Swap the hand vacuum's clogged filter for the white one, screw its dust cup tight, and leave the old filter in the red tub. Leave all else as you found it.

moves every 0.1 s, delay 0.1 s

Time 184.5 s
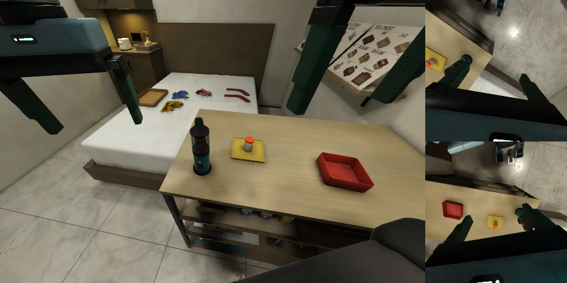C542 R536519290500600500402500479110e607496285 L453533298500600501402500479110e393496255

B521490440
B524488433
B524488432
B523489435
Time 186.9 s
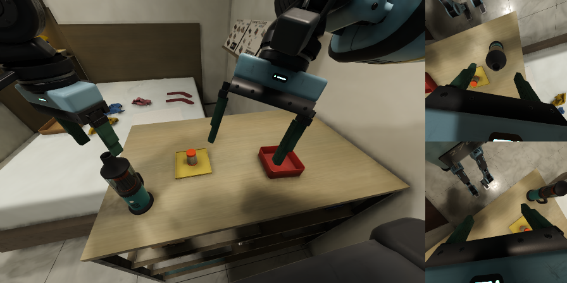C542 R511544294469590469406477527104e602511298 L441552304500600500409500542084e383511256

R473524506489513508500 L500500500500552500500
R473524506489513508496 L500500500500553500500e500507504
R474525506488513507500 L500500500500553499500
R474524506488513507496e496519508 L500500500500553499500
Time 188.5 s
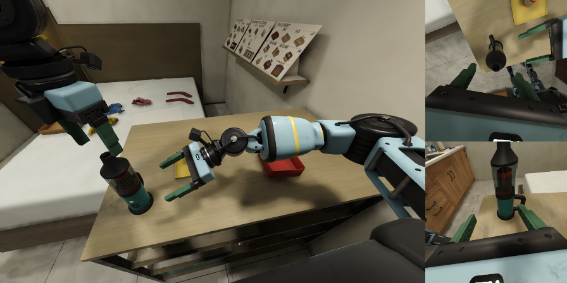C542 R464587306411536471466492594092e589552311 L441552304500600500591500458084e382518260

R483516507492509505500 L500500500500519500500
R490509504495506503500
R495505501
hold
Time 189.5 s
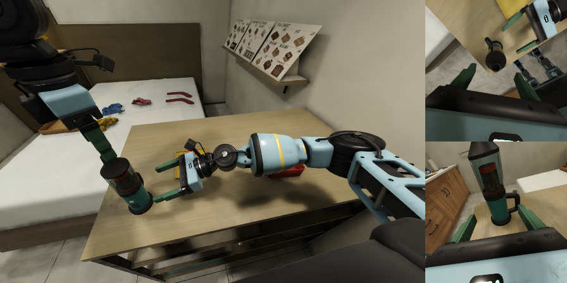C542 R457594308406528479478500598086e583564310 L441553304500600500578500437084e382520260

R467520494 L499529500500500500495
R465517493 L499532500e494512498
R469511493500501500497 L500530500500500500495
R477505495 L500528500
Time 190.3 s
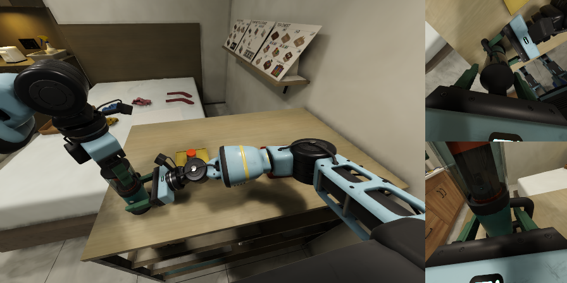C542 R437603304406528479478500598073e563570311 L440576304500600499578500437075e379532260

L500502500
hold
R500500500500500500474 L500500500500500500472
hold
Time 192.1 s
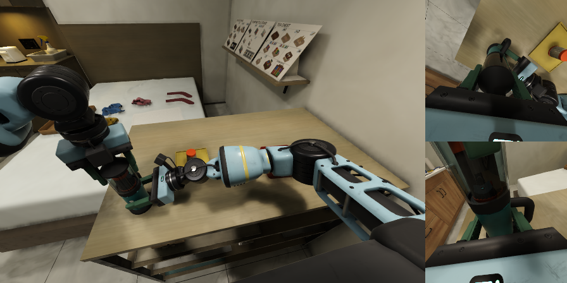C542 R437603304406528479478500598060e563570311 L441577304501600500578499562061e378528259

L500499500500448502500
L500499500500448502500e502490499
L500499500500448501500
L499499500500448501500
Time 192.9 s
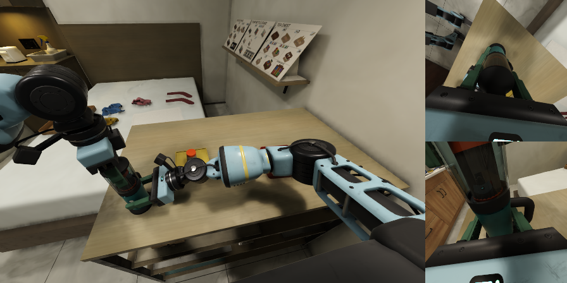C542 R436603304406528479478500598060e563571311 L441577304501600501437500578061e379522258

L499499500500448501500
L499499500500448501500
L500499500499447501500e503490499
L500499500499447501500
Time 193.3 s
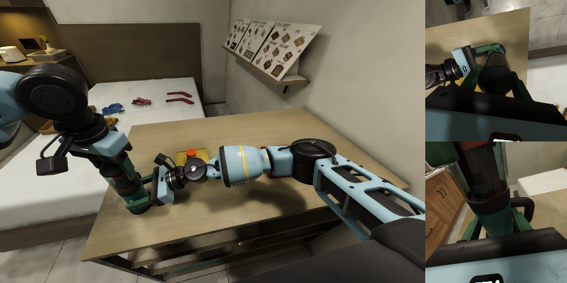C542 R436603304406528479478500598060e563570311 L441576304500600501401500511061e379519257

L500499500500448501500
L500499500500448500500e503491498
L499499500500448500500
L500499500500448500500
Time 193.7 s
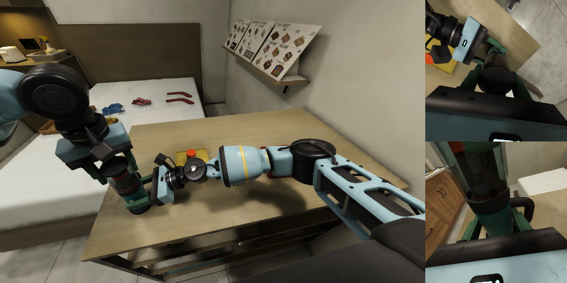C542 R436603304406528479478500598060e563570311 L441576304500600500423500437061e381515256

L500499500500447500500e504489498
L500499500500449500500
L500499500500457500500
L500499500500467500511
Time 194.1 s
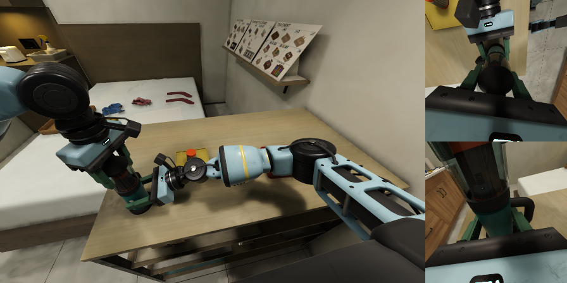C542 R436603304406528479478500598060e563570311 L440576304500600500498500400061e382511255

L500499500500481500500
L500499500
hold
L500500500500502500500
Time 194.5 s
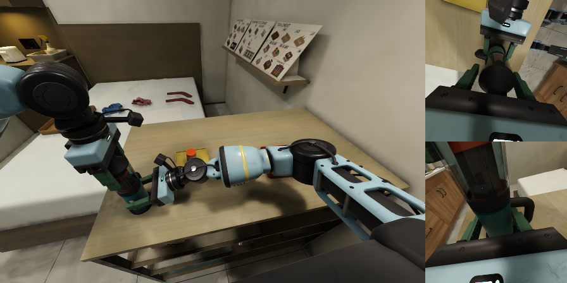C542 R437603304406528479478499598060e563570311 L440576304500600500522500402072e382510255

L500500500500513500500
L500500500500525500500e499502500
L500500500500537500500
L501500500500546500500
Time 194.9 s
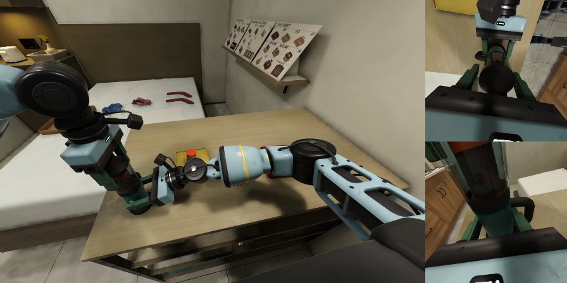C542 R437603304406528479478500598060e563570311 L440576304500600500502500400072e382511255

L500500500500549500500e497508502
L500500500500549500500
L500500500499550500500
L500501500499549500500e498508502
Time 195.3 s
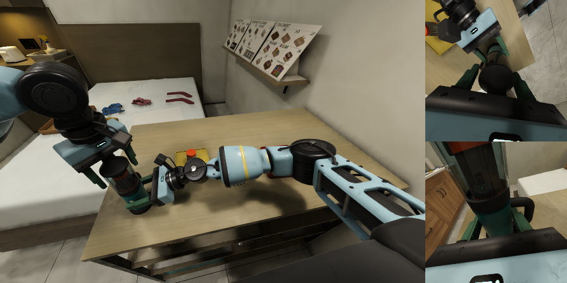C542 R437603304406528479478500598060e563571311 L440576304500600500436500423072e381515256

L500500500500549499500
L500500499500549499500e498507501
L500500500500550500500
L501500500500550500500e500504502
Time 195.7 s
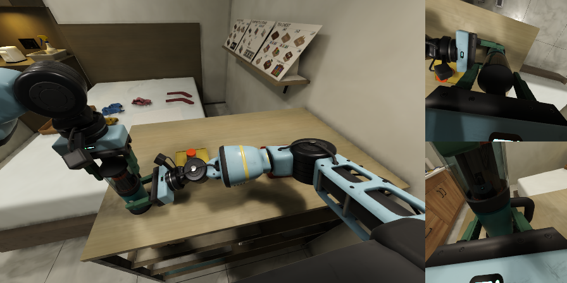C542 R437603304406528479478500598060e563570311 L440576304500600500401500487072e380518257

L500501500500549500500
L500500500500547500500
L500500500500541500500
L500500500500532500500e500503501
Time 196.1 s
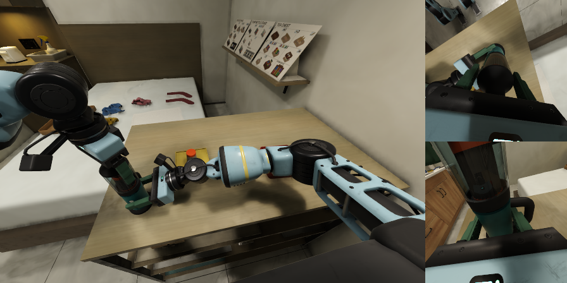C542 R437603304406528479478500598060e563570311 L440576304500600500423500563072e379522258

L500500500500518500500
hold
hold
L500500500500500500475
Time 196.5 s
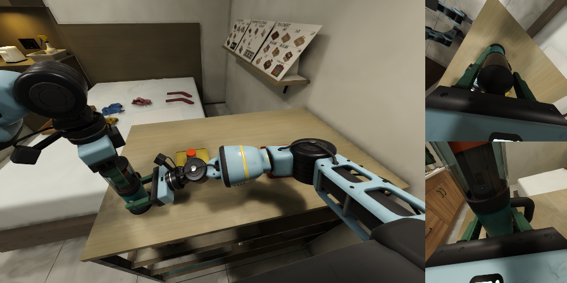C542 R437603304406528479478500598060e563570311 L440576304500600500439500579072e379522258

hold
hold
hold
hold
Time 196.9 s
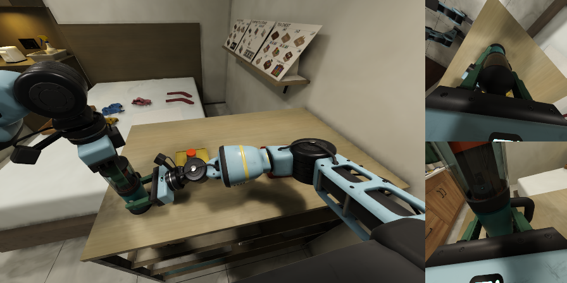C542 R436603304406528479478500598060e563570311 L440576304500600500439500579062e379522258

hold
L500500500500487500500
L500500500500473500500
L500500500500462501500e502492499
L500500500500455501500
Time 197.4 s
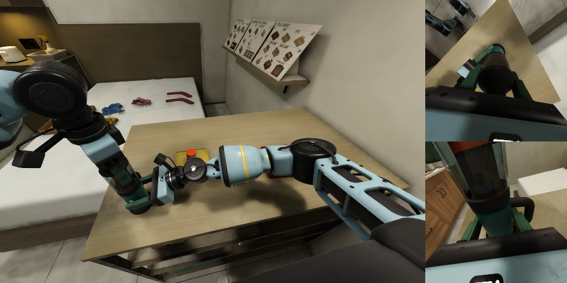C542 R436603304406528479478500598060e563570311 L440576304500600500420500560062e379522258

L500500500500451500500
L500500500500450500500e502494499
L500500500500451501500
L500500501500451501500e503491499
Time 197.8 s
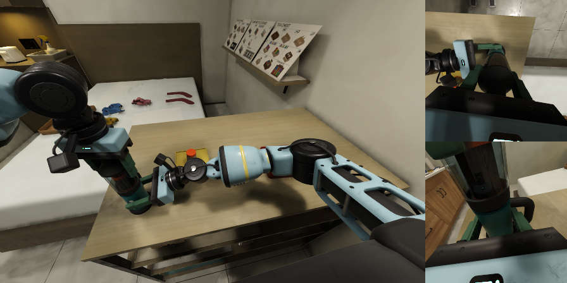C542 R437603304406528479478500598060e563570311 L441576304500600500402500482062e380518257

L499500501500450500500
L499500500500450500500
L500500500500451501500e503490498
L500499500500451501500
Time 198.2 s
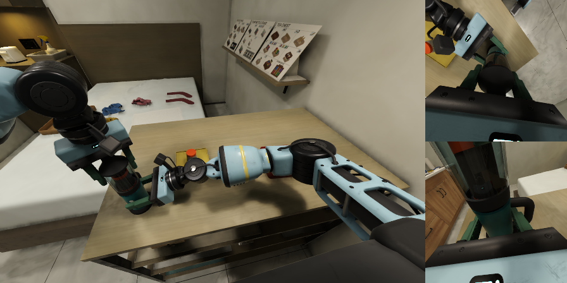C542 R437603304406528479478500598060e563570311 L441576304500600500440500420062e381514256

L500499501500451501500
L499499500500451501500e504490498
L499499500501459501500
L500499500501468501500
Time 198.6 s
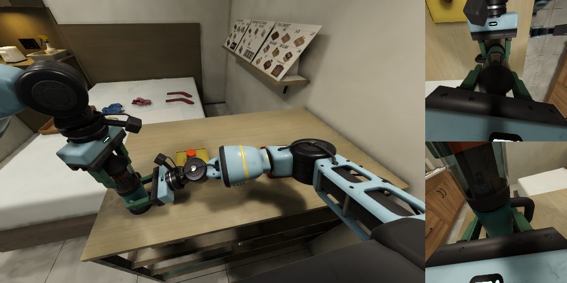C542 R436603304406528479478500598060e563570311 L440575304500600500506500400062e382510255

L500496501500482500500
L500493501
L500495500
hold
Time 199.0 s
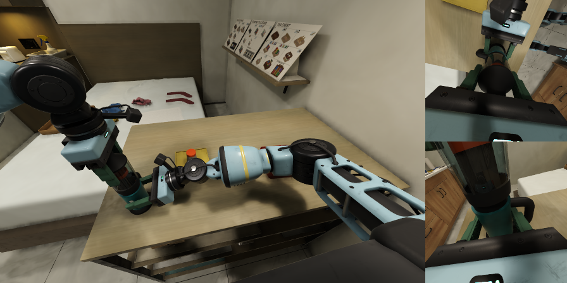C542 R437603304406528479478500598060e563570311 L440574304500600500522500402062e383509255

hold
hold
L500491500
R500500500500500500513 L500479500
L500463500e505484493
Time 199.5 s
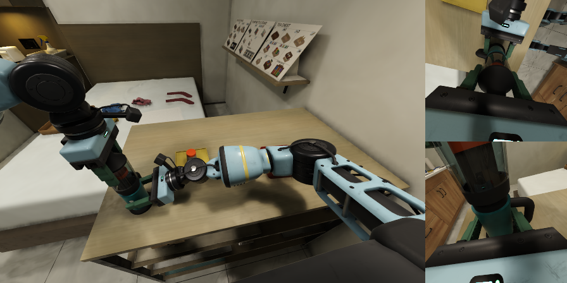C542 R437603304406528479478500598060e563570311 L440572304500600500521500402062e383509254

L499454502e507480492
L492459512
R502500500 L482471525500499500500
R508500502 L474489536500498500500
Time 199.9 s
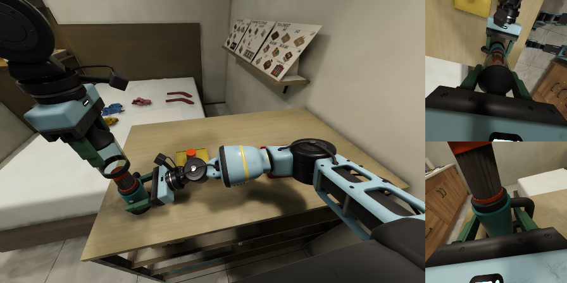C542 R436603304406528479478499598073e563570311 L439555306500600500521500402062e385502252

R517498505 L471504540500498500500
R527495507 L474521537500498501500
R531491507500500499504 L478535531501498501500e503515514
R521484504501499493500 L483544525501498501500
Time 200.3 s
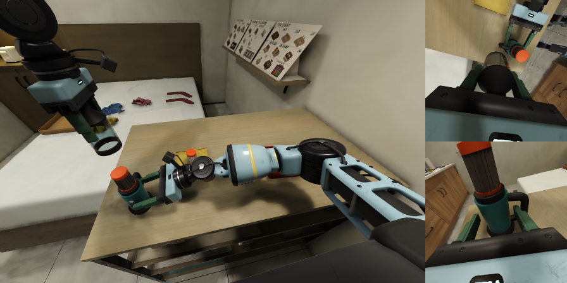C542 R446602306406528479479500598074e574568311 L427558324500600499525499403062e387508259

R507477501503499487500e494433514 L485548520501498500500
R497475498504500484500e479419510 L487552516501498500500
R492476497504500483493 L489552514501498500500
R487478497504500482500 L492548511501498500500
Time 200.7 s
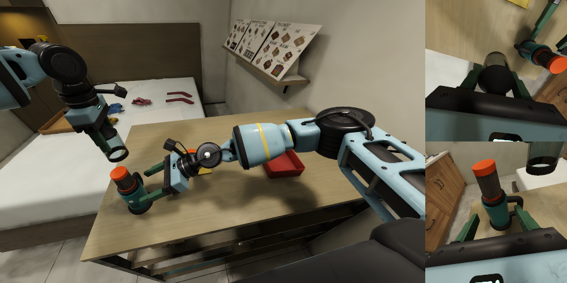C542 R448592306413546481478500598077e567537315 L421579333500600500528500404062e387519265

R482484496504500482489 L495545507
R477485494504500483500 L497538505
R477489494503500484497 L498531503
R482492495503500488500 L499522501
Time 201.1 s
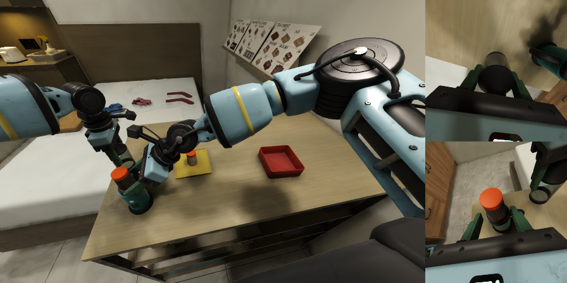C542 R441585305426565483478500598061e552518310 L419596336500600500529500404062e387526267

R489494497502500493500 L500514500e501503502
R495497498501500497500 L501506500
R499499499
L500500500
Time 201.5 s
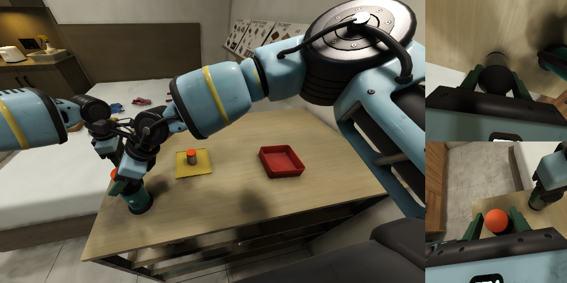C542 R436582303435574485478500598058e542511305 L418602336500600500529500404062e387528268

R500500501500500500466 L499500500500500500518
L500500500
hold
hold
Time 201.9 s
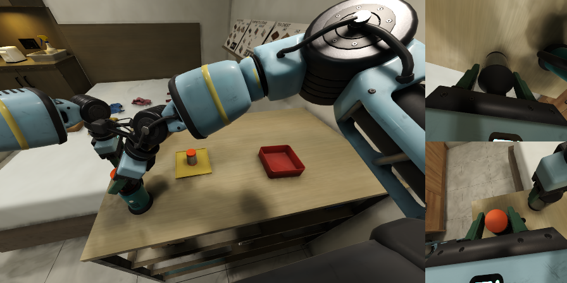C542 R436582304435574486478500598039e542510305 L418602336500600500529500404080e387528268

hold
hold
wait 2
R500494499 L500495500
R500487499 L500488500
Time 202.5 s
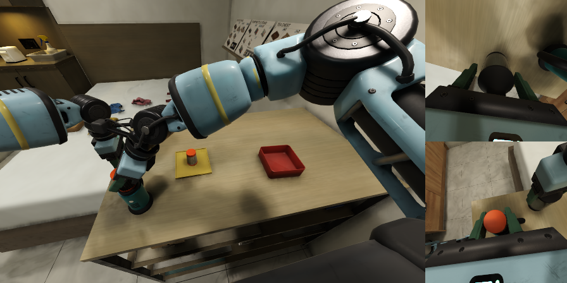C542 R436581304435574486478500598038e542510305 L419601336500600500529500404080e387528268

R503476500 L500479499
R508471502 L500474499
R524480508500504500500 L500470500
R540494515500508500500e535480496 L501470500
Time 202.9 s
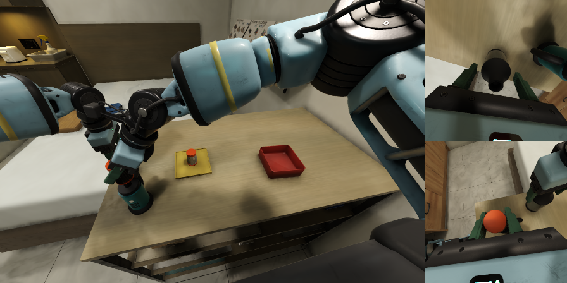C542 R438572304434574486479500598038e546506304 L418592336500600501529500404080e387525267

R548503517500509500500e540483496 L503470501
R550507517500509500500e541487495 L506472501
R550510517500509500500e540492495 L515482502499502500500
R549509518500509500500e540493493 L523491504500504500500
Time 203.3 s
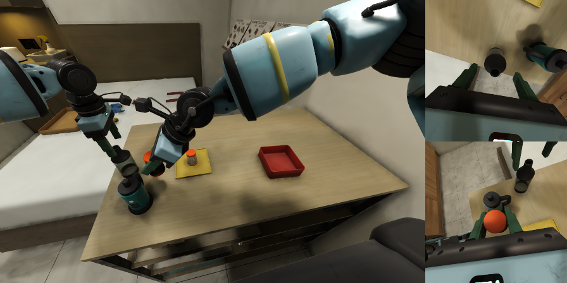C542 R459574312433574496493500600038e562499302 L420580336500600500529500404080e388519266

R550509518500508499500e538495492 L528500506500505500500
R550509517500508499500 L529505506500505500500
R550509517500509500500e542504492 L530507505500505500500
R550509517499509500500e546512493 L529508505500505500497
